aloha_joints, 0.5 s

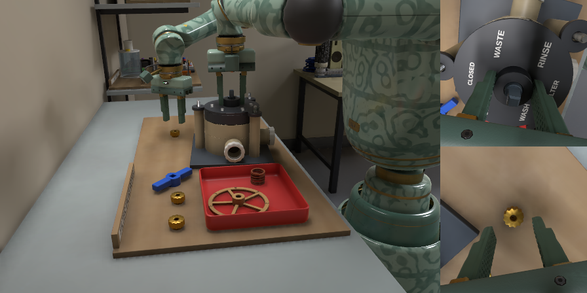R joints 103 13 -112 53 -101 89 -42, 638 -134 69, -1 0 -100, 81 -58 0, 44. L joints 102 13 -89 90 127 -110 18, 491 5 151, -1 -1 -100, -100 10 1, 41. Torso joints 252. Base. Camera 621 858 372, -11 -92 -37, -99 12 -2
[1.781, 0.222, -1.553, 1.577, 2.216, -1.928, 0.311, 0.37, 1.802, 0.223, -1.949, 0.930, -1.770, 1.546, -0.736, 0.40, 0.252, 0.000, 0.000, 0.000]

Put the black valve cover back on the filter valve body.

[1.773, 0.216, -1.555, 1.564, 2.214, -1.927, 0.303, 0.53, 1.802, 0.223, -1.949, 0.930, -1.769, 1.546, -0.736, 0.40, 0.252, 0.000, 0.000, 0.000]
